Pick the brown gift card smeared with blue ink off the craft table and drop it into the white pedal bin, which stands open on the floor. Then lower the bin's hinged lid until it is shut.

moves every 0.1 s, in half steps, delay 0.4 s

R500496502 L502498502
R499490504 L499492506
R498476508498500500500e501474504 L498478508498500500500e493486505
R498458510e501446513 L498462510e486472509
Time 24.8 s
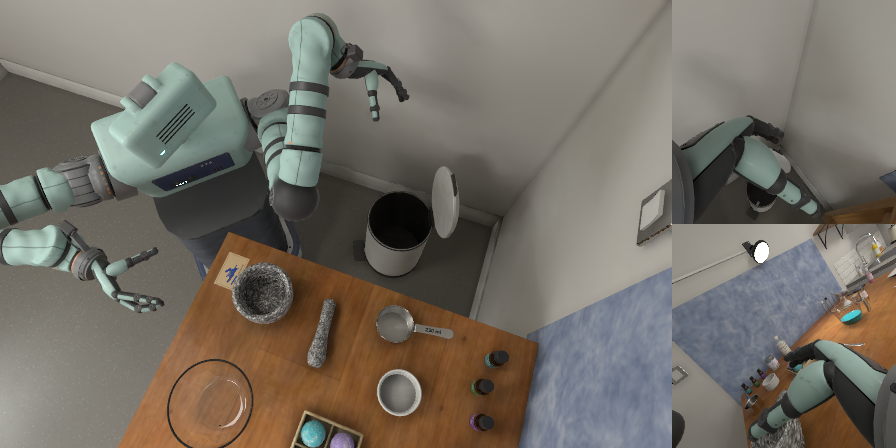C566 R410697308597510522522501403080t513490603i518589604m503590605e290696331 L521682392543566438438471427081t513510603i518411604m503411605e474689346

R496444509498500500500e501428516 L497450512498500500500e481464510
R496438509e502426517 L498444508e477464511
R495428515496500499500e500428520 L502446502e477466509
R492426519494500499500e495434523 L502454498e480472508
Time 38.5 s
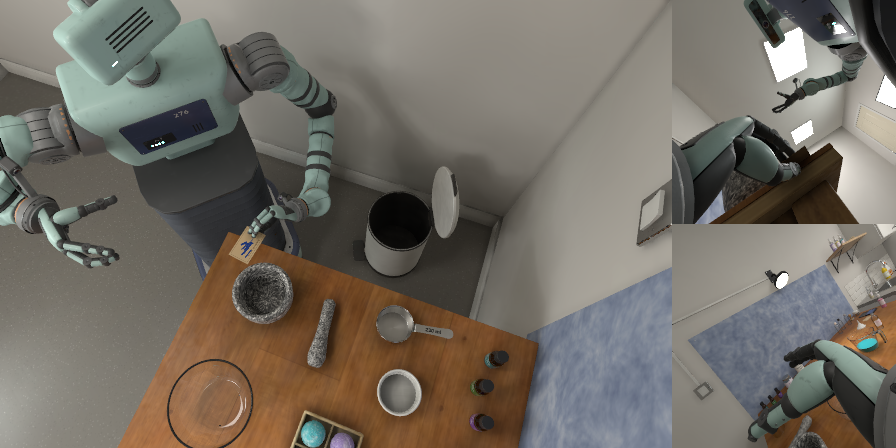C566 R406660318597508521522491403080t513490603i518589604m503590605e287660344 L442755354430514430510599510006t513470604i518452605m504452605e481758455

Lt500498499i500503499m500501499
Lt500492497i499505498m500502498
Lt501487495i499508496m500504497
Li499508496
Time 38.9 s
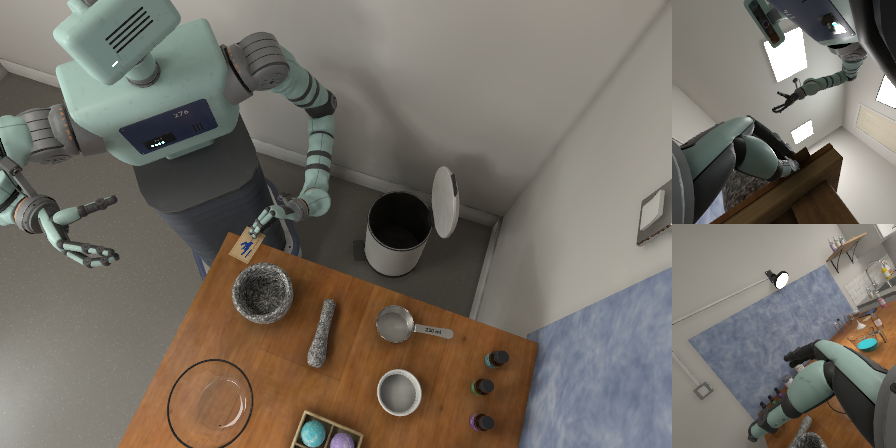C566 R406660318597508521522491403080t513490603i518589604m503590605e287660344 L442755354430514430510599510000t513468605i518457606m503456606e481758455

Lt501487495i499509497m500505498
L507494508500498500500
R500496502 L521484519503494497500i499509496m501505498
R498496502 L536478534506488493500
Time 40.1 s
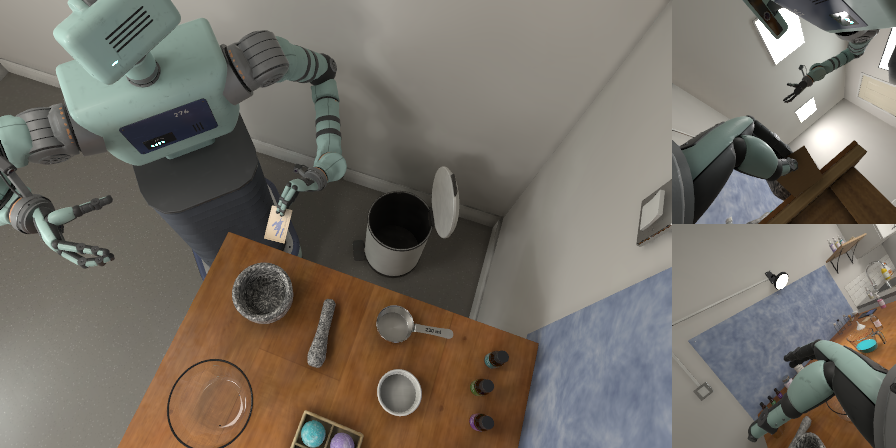C566 R404659317597508521522491403080t513490603i518589604m503590605e285662344 L463752371452531418516595527000t513466604i516457605m504457605e479743481

R484488497 L573554552515464495500
R484490497 L571560550515464495500e450502512
R485490495 L570564548513466497500
R485488495 L568568547513466497500
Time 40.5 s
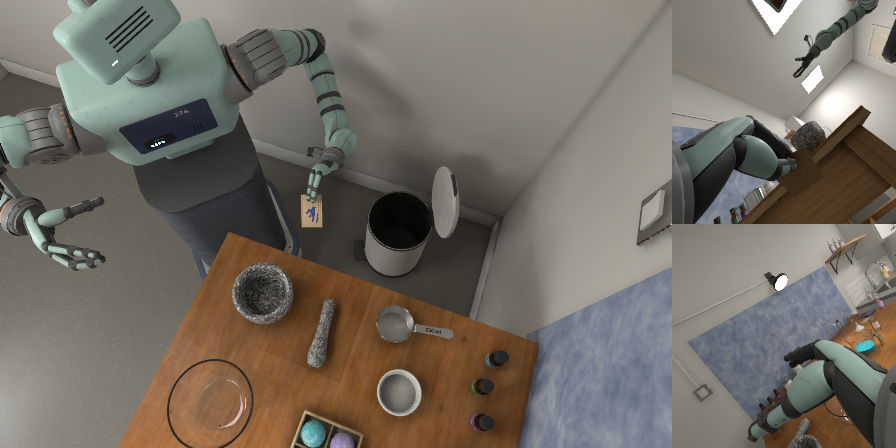C566 R401657316597508521522491403080t513490603i518589604m503590605e283665345 L480761383475543413511590542000t513466604i516457605m504457605e471736491

R485488495 L566570545513466497500
R485490495 L566570543513466497500
R485490495 L565572541513466497500
R485488495 L563576540513466497500
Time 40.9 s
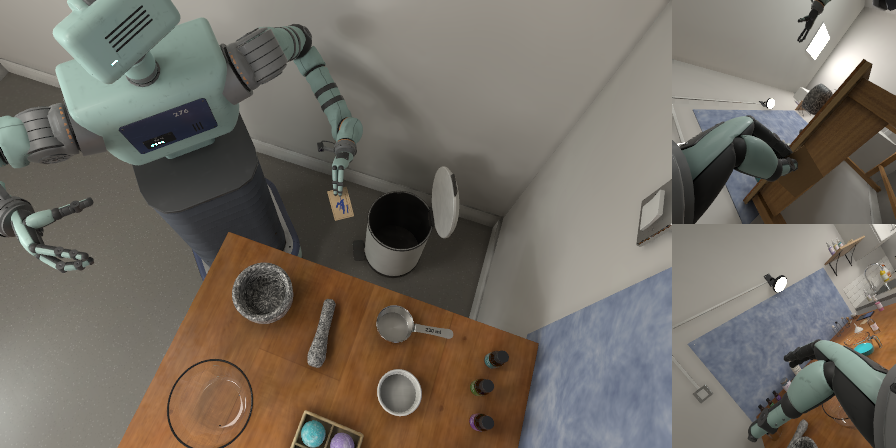C566 R398655314597508521522491403080t513490603i518589604m503590605e281668346 L497776394499553415501585553000t513466604i516457605m504457605e462737493

R485490495 L563576540513466499500
R486490497 L561578540513466499500
R488490497 L559578537513466497500
R489490496 L561578538513466497500
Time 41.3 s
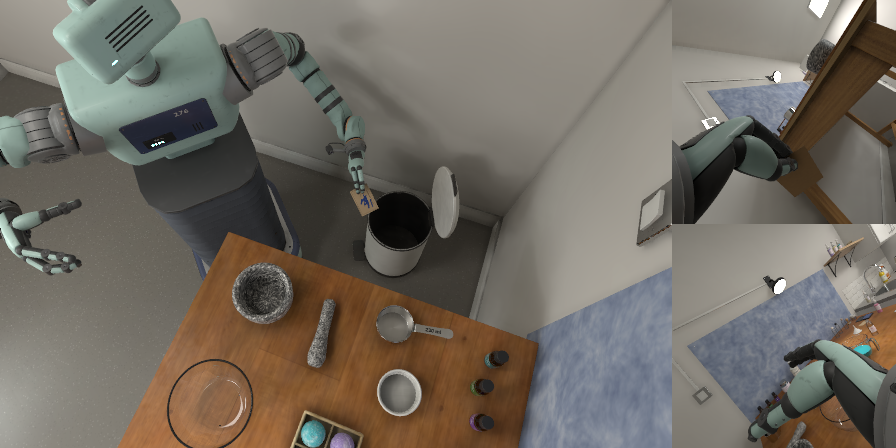C566 R394654313597508521522491403080t513490603i518589604m503590605e279671348 L512792403520560422489580559000t513466604i516457605m504457605e458743489

R491492496 L561578540513466497500
R492494498 L558574537511466496500
R492494498 L554566534511468498500
R494494499 L545554530511472498500
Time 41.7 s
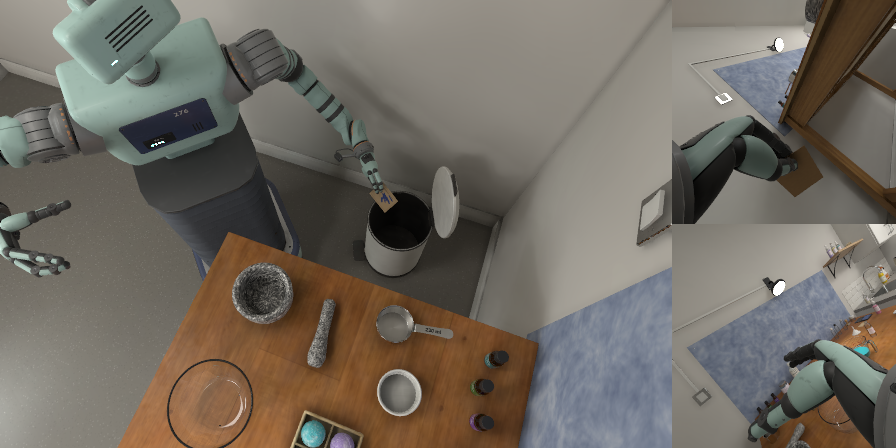C566 R392652312597508521522491403080t513490603i518589604m503590605e278673349 L526809413539565435476575561000t513466604i516457605m504457605e457751480

R496494501 L534540522507476497500
L522524513504484499500
L509510506
hold
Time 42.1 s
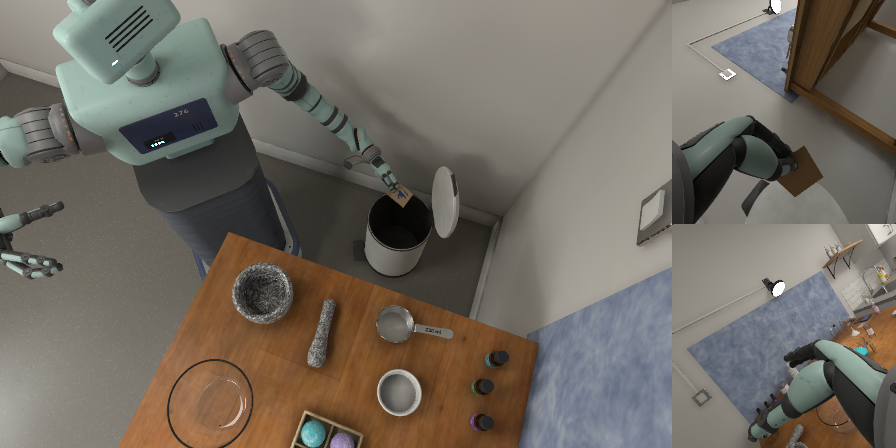C566 R390651311597508521522491403080t513490603i518589604m503590605e277674349 L539823421554568451464571560000t513466604i516457605m504457605e461757469

hold
hold
hold
R500496502
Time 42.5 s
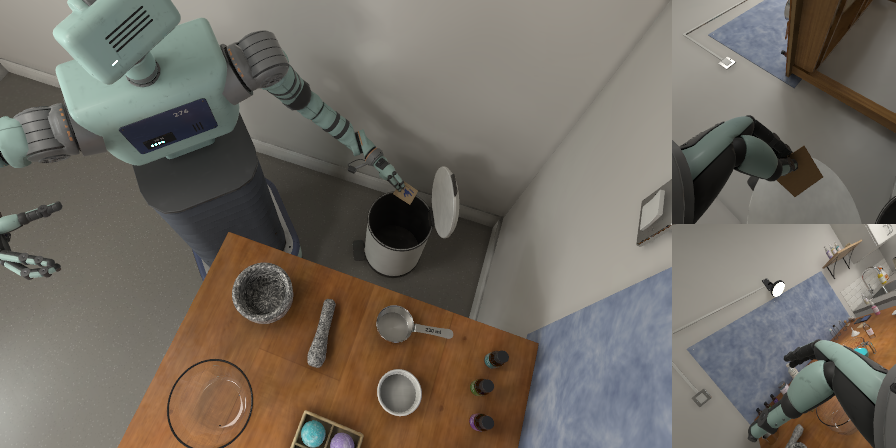C566 R390651311597508521522491403080t513490603i518589604m503590605e277674349 L542827423558569456460570559000t513466604i516457605m504457605e462759465

R499494504 L500498500
hold
L500498500
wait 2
R500500502 L500500502
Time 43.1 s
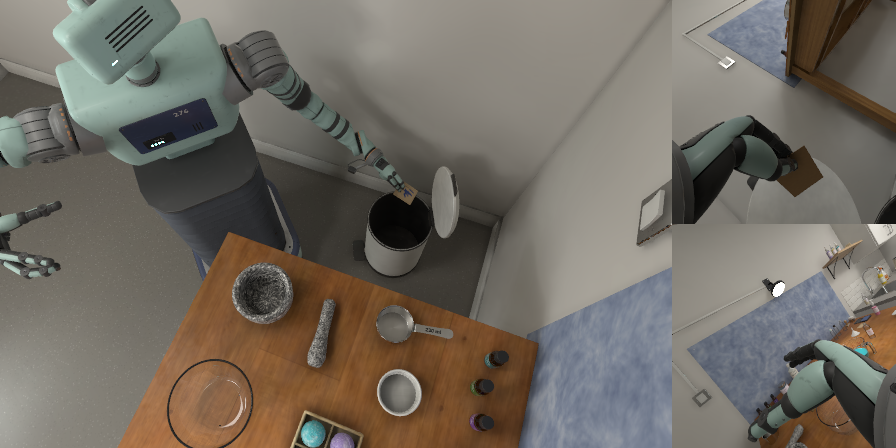C566 R390651311597508521522491403080t513490603i518589604m503590605e277674349 L542827423558569456460570559000t513466604i516457605m504457605e462759465

R500510500e502520492 L500510502e498512500
R500522498e504544482 L500522502502500500500e498524502
R503534497502500500500e505564477 L500534502e499532504
R503544497e505572475 L498542502e506538501
R502552498e505580477 L499552504e510542494
R500548502e505580477 L500550502500500500500e508544493
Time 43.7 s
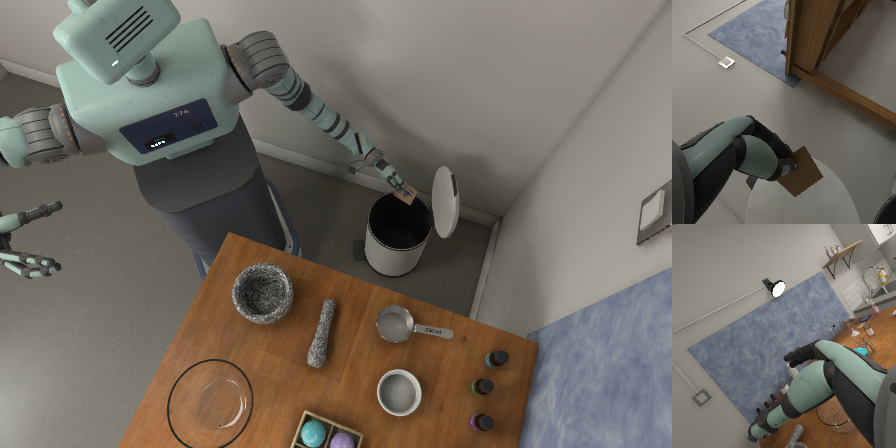C566 R390653311597508521522491403080t513490603i518589604m503590605e278678348 L542829423558569457460570559000t513466604i516457605m504457605e462762465

R499540504e507574475 L500542502e500542500
R499540504e510572473 L500540502e500542500
R500540502500500500500e510572473 L500540502500500500500e500542500
R500538502e512568474 L500538500e500540500
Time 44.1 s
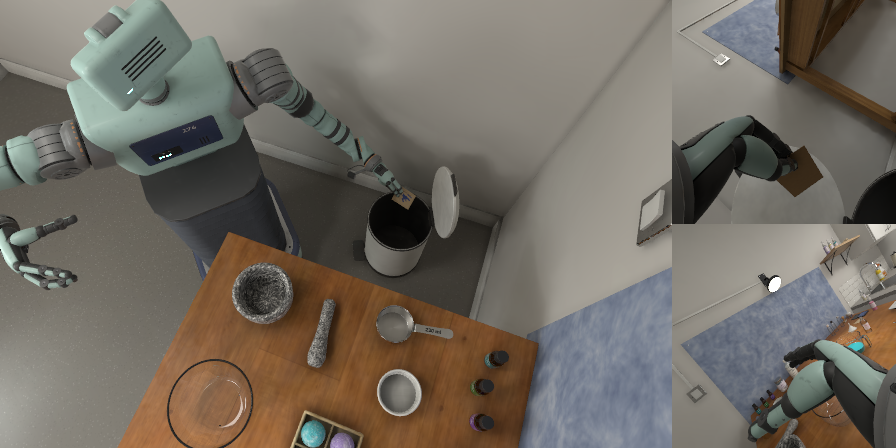C566 R390664309597508521522493403080t513490603i518589604m503590605e279696342 L542840424557570457460569560000t513466604i516457605m504457605e464771464

R500536502e512568474 L498538502e500540500
R499536504e512566472 L500538502e500540500
R499536504e512566472 L500538500e500542500
R499536504e515566470 L500538500e500542500
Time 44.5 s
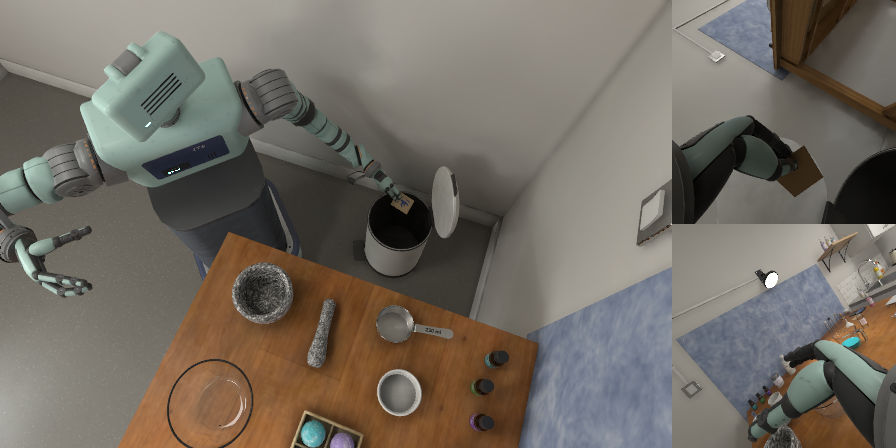C566 R390674309597508521521493403080t513490603i518589604m503590605e281712337 L542850424557570458460569560000t513466604i516457605m504457605e464780464

R499536504e515566468 L500536500e500542500
R499536506e515566468 L500538500e500542498
R498532508e517562467 L500534498498500500500e500540500
R496520507498498500500e518552465 L501522496e497534505
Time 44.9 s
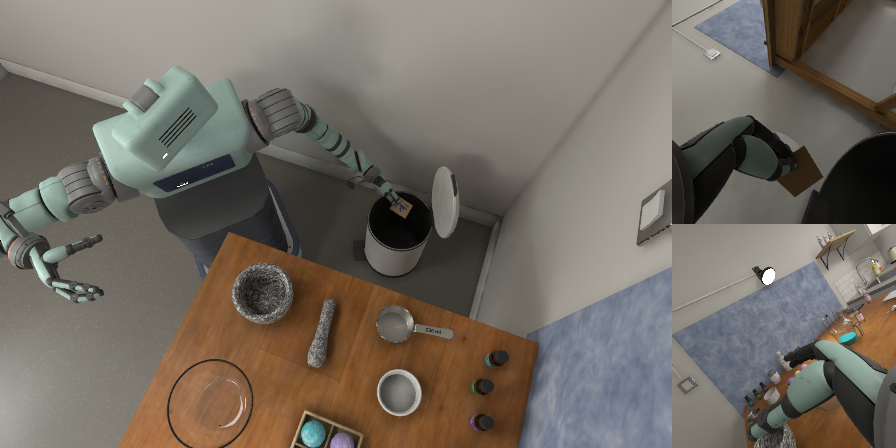C566 R390683309597509521521493403080t513490603i518589604m503590605e284727331 L542859424557570458459569560000t513466604i516457605m504457605e464790464

R496506509e514532474 L502510498498500498500e499520506
R498496510498500498500e507512487 L502500500497500497500
hold
hold
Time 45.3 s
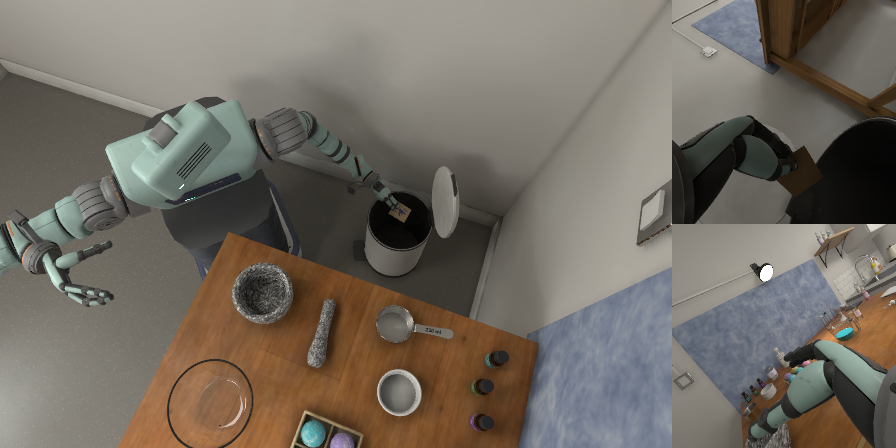C566 R390692310597509521521493403080t513490603i518589604m503590605e288740323 L542868423557570457459569560000t513466604i516457605m504457605e464798465

hold
L498500500
L498502502502500500500t500493497i500505498m500503498
L499504506t500499500i500501500m500501500
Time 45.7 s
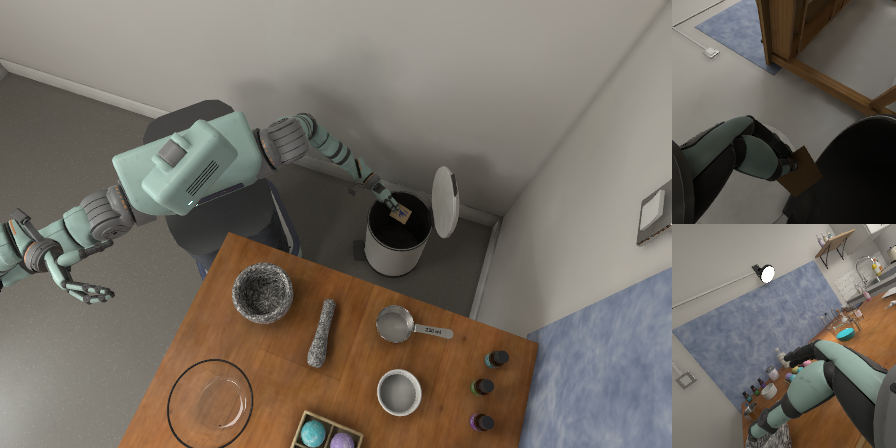C566 R390691311598508521521491403080t513490603i518589604m503590605e289741321 L542868423558569456460571558000t513466604i516457605m504457605e464799465

L498504508t500501500i500499500m500499500
L499496506t500501500i500499500m500498500
L500484502t500502500i500498500m500497500
L502474500t500502500i500497500m500497500
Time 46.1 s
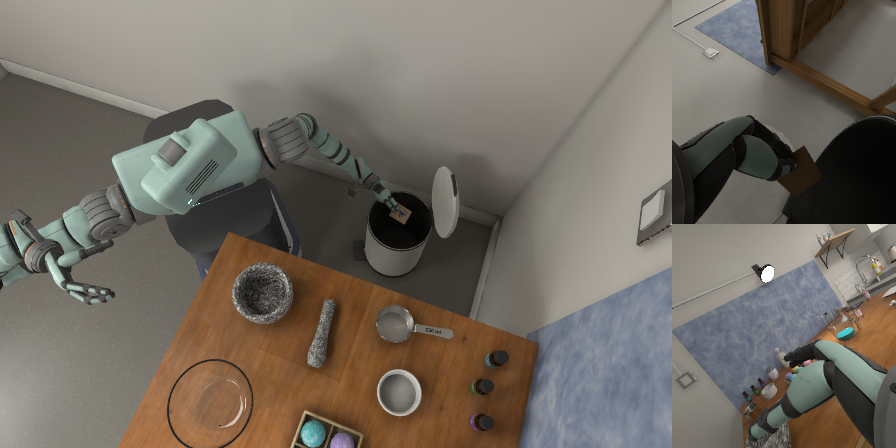C566 R390692311597508521522491403080t513490603i518589604m503590605e288741321 L542868423558569457460570559000t513466604i517457605m504457605e464799465

L507464497500498498500t500508500i500492500m500492500
L513450497502498498500t500513500i500486500m500488500
L517436496502498500500t500517500i501484500m500484500
L524422495502498500500t500519500i501482500m500482500
